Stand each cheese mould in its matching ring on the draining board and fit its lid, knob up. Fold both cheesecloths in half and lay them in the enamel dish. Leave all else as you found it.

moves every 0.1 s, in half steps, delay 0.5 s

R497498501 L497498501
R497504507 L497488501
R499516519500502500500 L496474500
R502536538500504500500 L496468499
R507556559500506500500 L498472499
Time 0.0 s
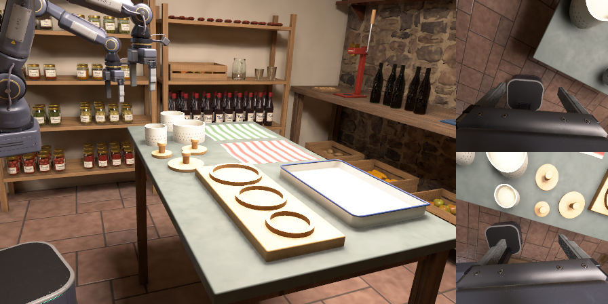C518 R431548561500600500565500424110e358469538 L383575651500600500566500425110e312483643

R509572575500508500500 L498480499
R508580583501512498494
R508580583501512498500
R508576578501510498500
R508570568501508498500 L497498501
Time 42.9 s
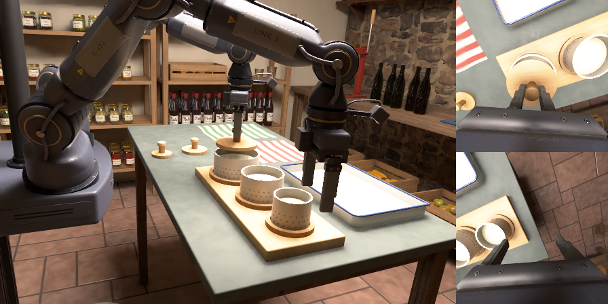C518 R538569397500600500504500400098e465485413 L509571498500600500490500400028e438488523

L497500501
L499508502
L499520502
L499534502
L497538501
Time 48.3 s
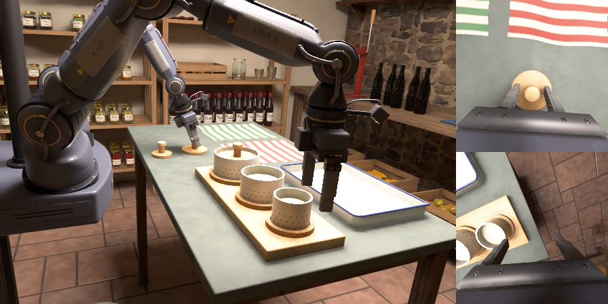C518 R538569397500600500504500400098e465485413 L477600574532594512534500406050e418478557

hold
hold
hold
hold
L499482497
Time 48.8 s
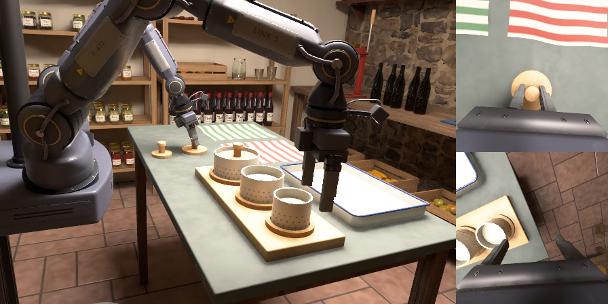C518 R538569397500600500504500400098e465485413 L477600574533594511534500406029e418478558

L502462490
L513446467500502500500
L523440442500504500500
L535438417500506500500
L542444400500510500500
L545446393500512500500
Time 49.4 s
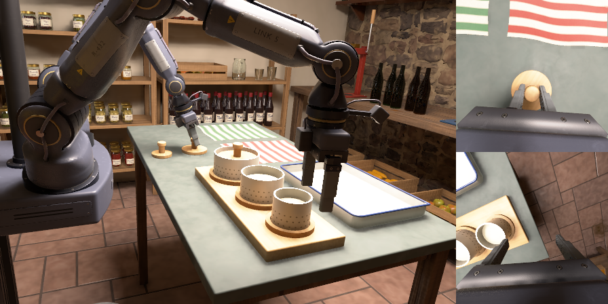C518 R538569397500600500504500400098e465485413 L477600574532594512534500406029e417477557

L544446390498512499500
L544444388498514499500
L545444391501514498500
L545446391501514498500
L545448391498514499500
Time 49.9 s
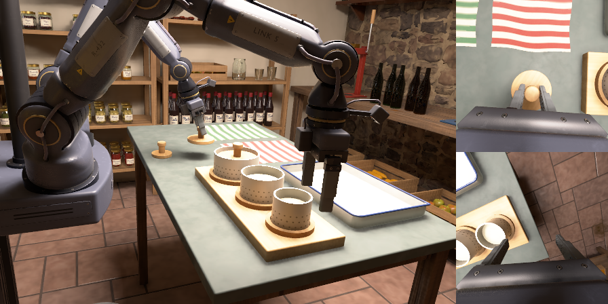C518 R538569397500600500504500400098e465485413 L484584556533594510529500404029e412471546

L547456387498516499500
L545470387500516500500
L548482379500518500500
L549494382498516499500
L548500384499516497500
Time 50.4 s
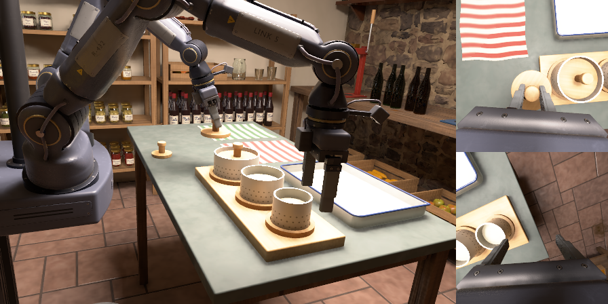C518 R538569397500600500504500400098e465485413 L496569527534594506517500402029e413469534

L547500383499514497500
L545504387500512500500
L544510388500512500500
L537522412499508497500
L526530435499506497500
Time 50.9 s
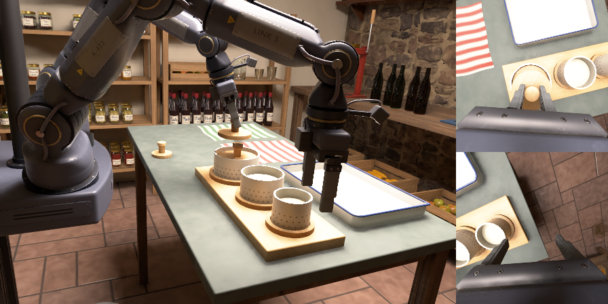C518 R538569397500600500504500400098e465485413 L510562494534594501502500400029e423476520

L515528463
L507520481
L502508494
hold
hold
